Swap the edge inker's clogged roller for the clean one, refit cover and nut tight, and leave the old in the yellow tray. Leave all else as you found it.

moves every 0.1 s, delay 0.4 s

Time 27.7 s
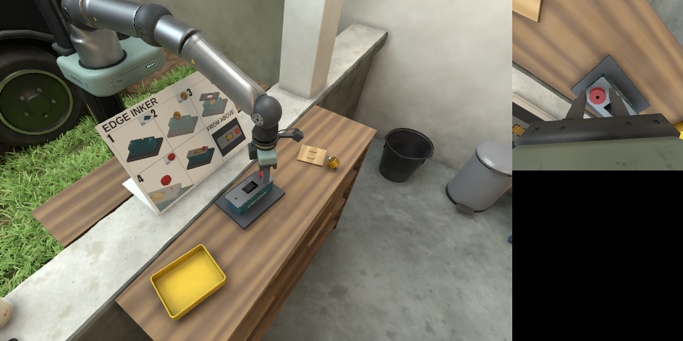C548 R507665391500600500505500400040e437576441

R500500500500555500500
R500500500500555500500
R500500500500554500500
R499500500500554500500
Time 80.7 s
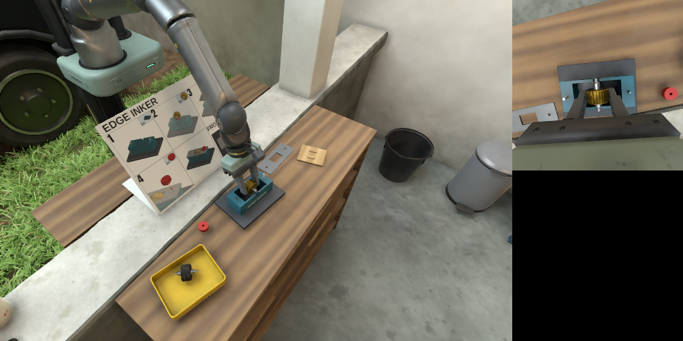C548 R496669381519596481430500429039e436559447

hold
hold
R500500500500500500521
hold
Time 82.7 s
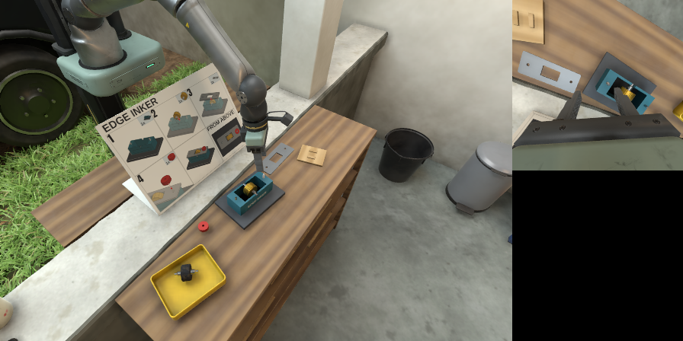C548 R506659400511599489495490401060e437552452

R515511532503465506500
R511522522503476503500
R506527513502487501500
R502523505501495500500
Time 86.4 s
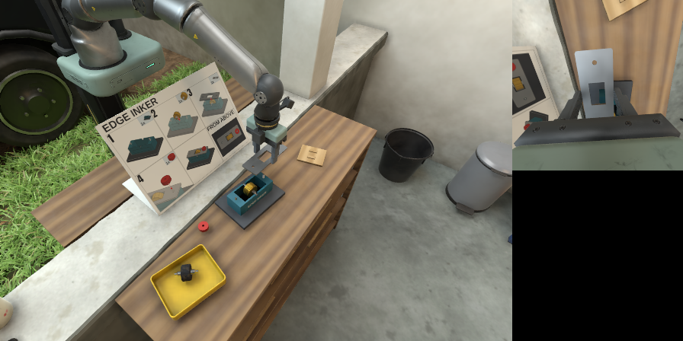C548 R506658401500600500575500434057e437562445

R496511490
R500508498
hold
hold
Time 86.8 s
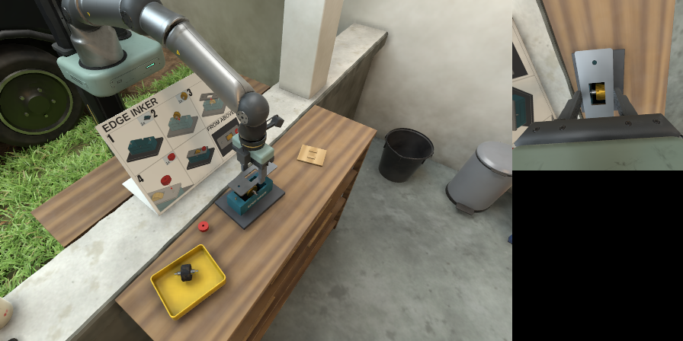C548 R497659384500600500572500430057e432568437

R500501500
R500503500
R500504500
R500505501
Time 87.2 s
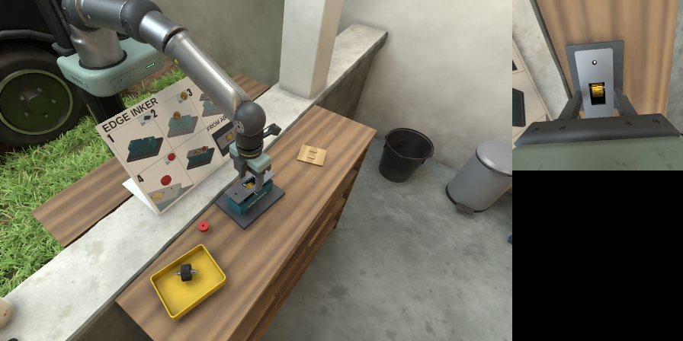C548 R496662381500600500572500430057e432572436

R500506501
R500506500
R500506500
R500505500
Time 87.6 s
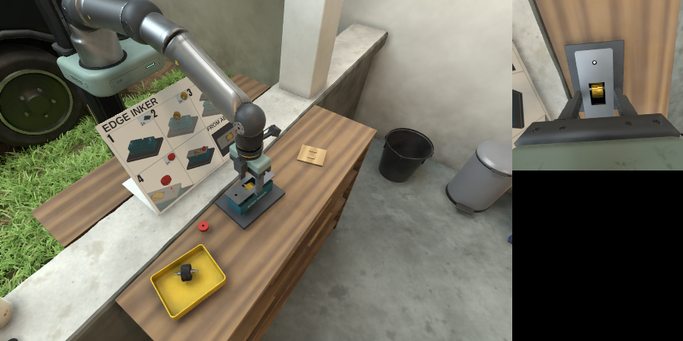C548 R496663381500600500572500430057e432572435

R500504500
R500503500
R500502500
hold
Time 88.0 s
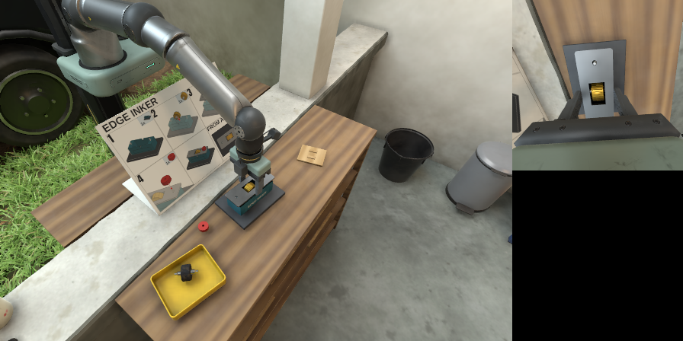C548 R496666381500600500572500430057e432574435

hold
R500500500500501500510
R500500500500501500509
hold
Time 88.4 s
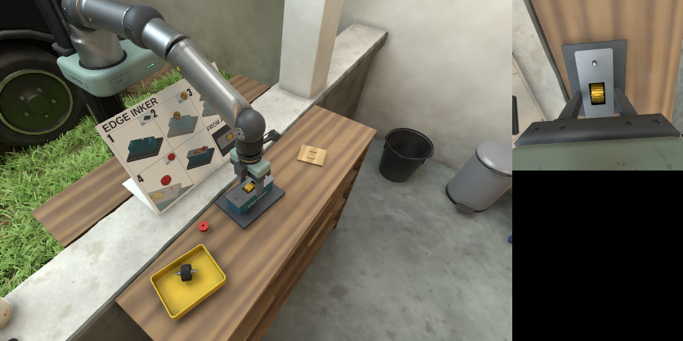C548 R496668381500600500572500430057e432575435

hold
hold
hold
hold
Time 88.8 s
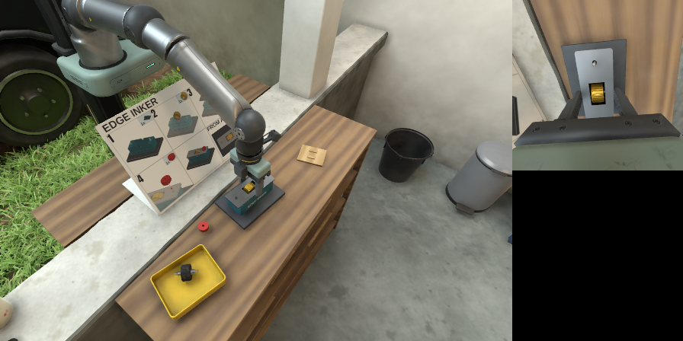C548 R496668381500600500571500430057e432575435

R499496500
R499489500500499500500
R496481497500497500500
R491476492500494500500
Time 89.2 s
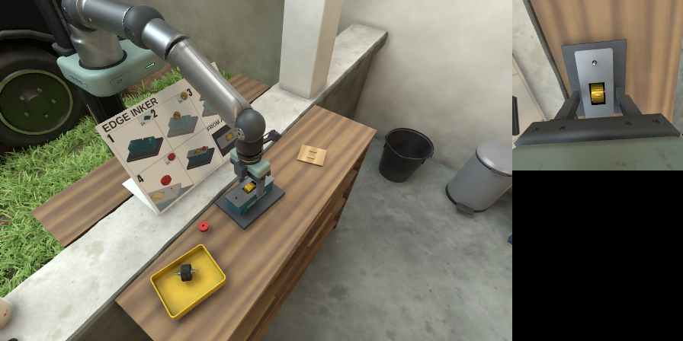C548 R496668381500600500571500430066e432575435

R477484482501487500500
R465495472501480500500
R459502467500476500500
R459502467500475500500
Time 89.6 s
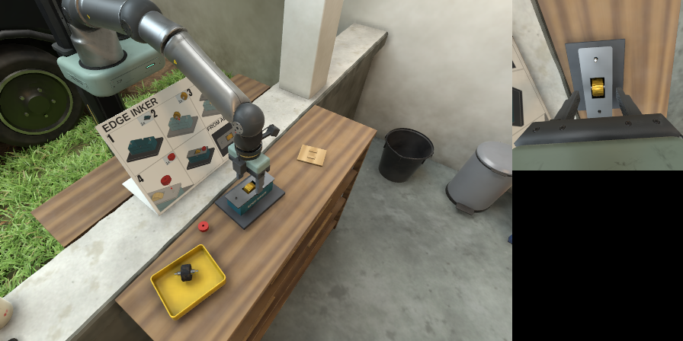C548 R495662380500600500573500432066e431571435

R459502467500476500500
R461505469500477500500
R470515476500482500500
R480526484500488500500
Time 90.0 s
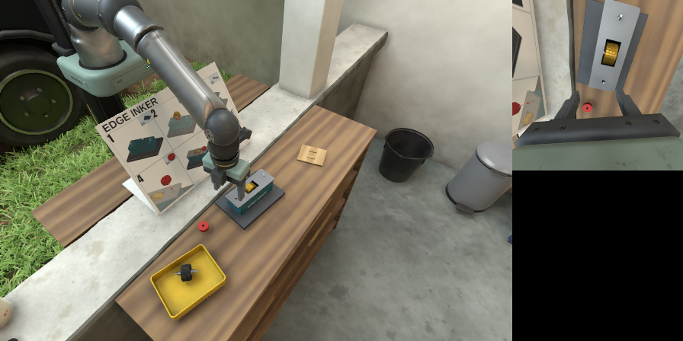C548 R480659368500600500591500458066e422566428

R490527492500494500500
R497519497
R500510500
hold
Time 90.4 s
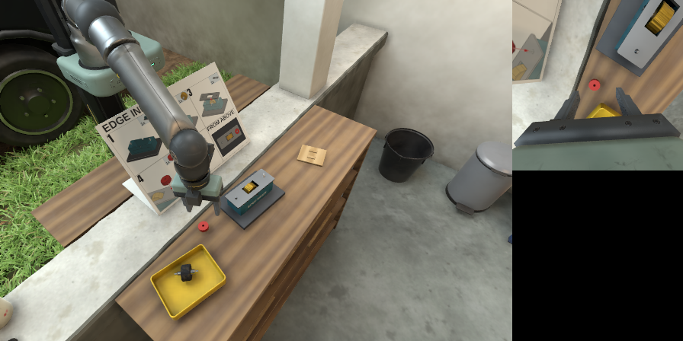C548 R465664356500600500599500487066e412567421

hold
hold
R500507500500500500478
R500514500
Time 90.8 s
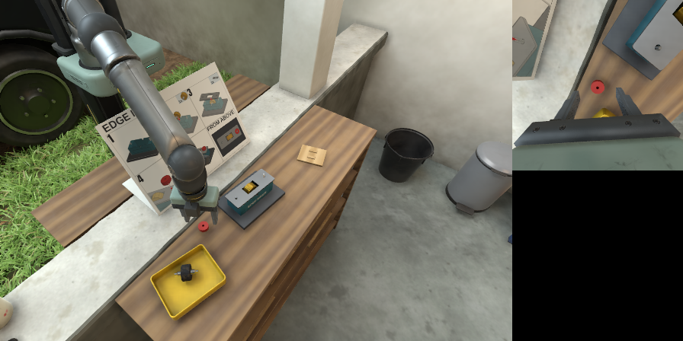C548 R463671355500600500600500490066e412574419

R500518500
R500517500
R500515500
R501512500
hold
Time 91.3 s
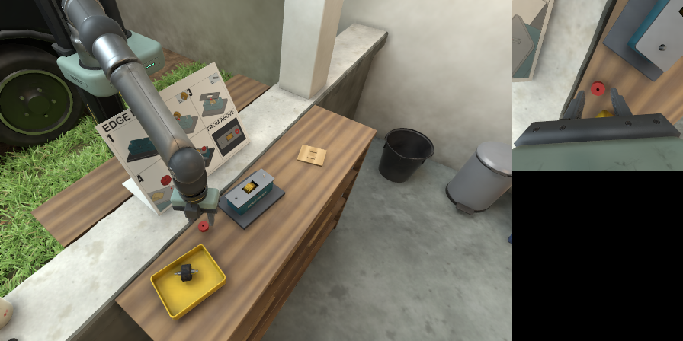C548 R463674355500600500600500490044e412576418

R500502500500499500500
hold
hold
R500500500500500500460
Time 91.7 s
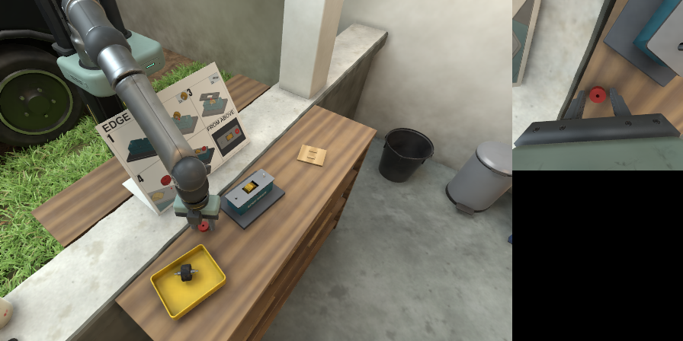C548 R463681355500600500600500490044e412581418

R500500500500500500460
R500500500500500500471
hold
R500498500
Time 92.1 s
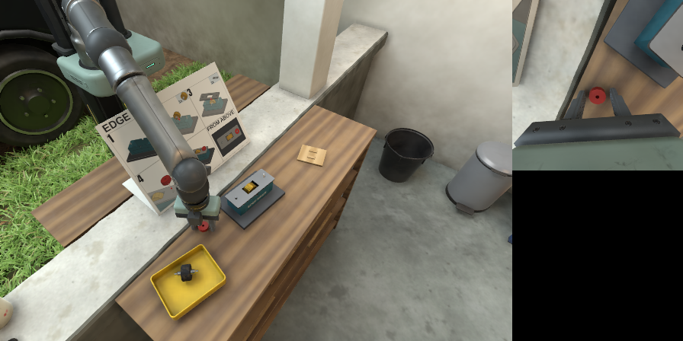C548 R463681355500600500600500491044e413582418

R500488500
R500475500
R500462501
R502455502500499500500
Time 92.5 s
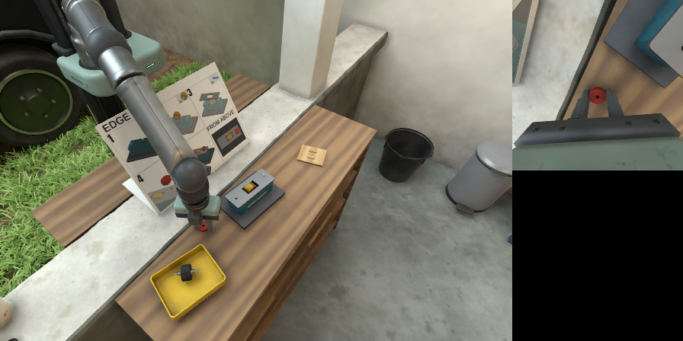C548 R463681355500600500600500491029e413582418

R513460511500494500500
R526472523500488501500
R536486531500484501500
R541495535500482500500
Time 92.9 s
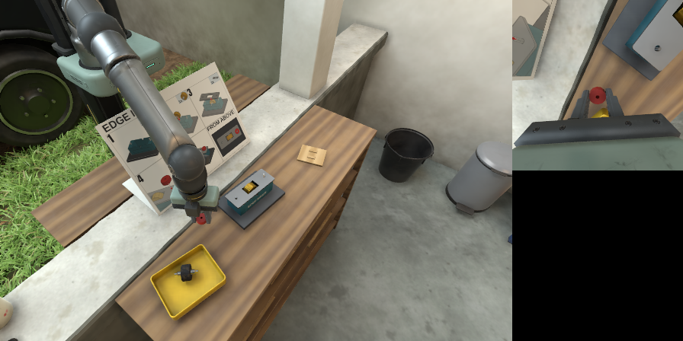C548 R463669355500600500600500491029e412573419

R541499535500481500500
R542500536501481500500
R542500536501481500500
R541500535500481499500
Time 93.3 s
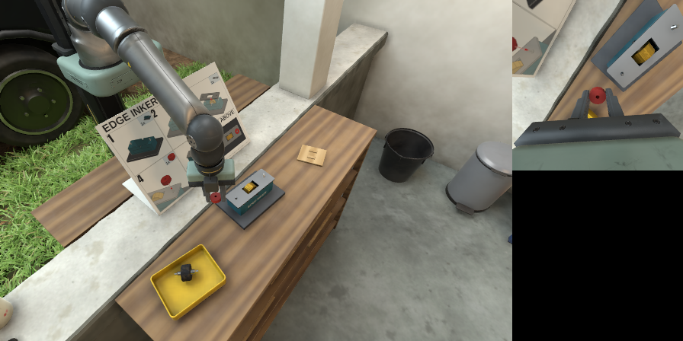C548 R476658366500600500599500511029e415564424

R538501532500482499500
R532502527500485500500
R520508518500491500500
R509511508500496500500
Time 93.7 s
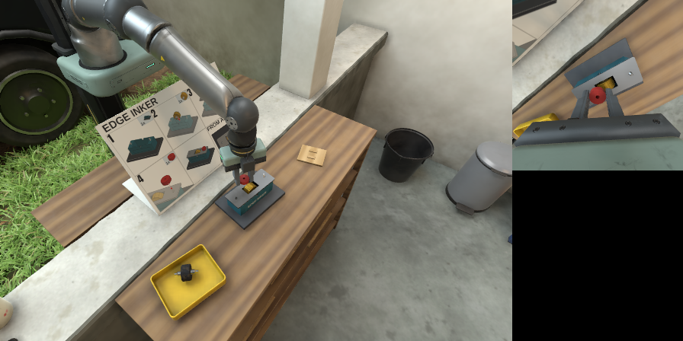C548 R494658381500600500592500539029e425567430

R502508501
hold
R500500500
hold
